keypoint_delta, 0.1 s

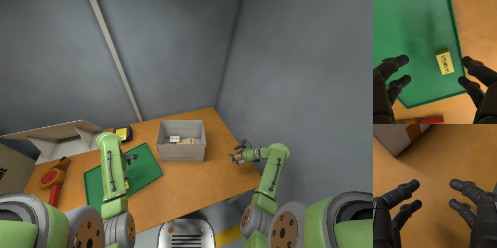R 299 694 372, -41 82 40, 71 0 71, 45, tips 19 -30 146, 18 31 147, -18 31 147, -18 -30 147. L -332 670 255, -8 99 -9, 24 -7 -97, 80, tips 18 48 146, 18 -48 146, -18 -48 147, -18 48 146. Base. Head 0 48. Camera 810, 0 74 67, 100 0 0

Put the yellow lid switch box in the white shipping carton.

R500500500496499496503499502i500501500m500500500r500499500 L485526473491500497488497506t500500500i500499500m500500500r500501500 B500500500
